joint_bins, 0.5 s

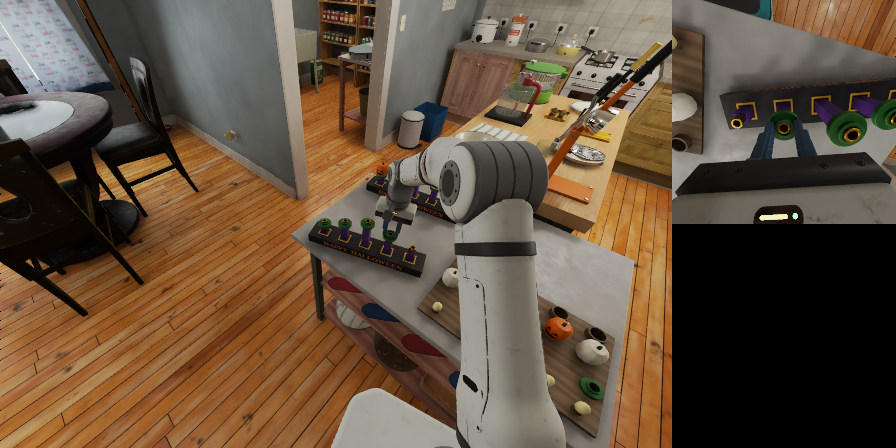R joints -29 42 86 0 51 25, 593 299 129, 0 0 -100, -7 100 0, 27. Torso joints 551. Base. Camera -4 188 745, 63 33 -71, 46 -89 0

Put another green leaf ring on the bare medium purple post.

128 130 127 128 129 128 86 128 128 128 128
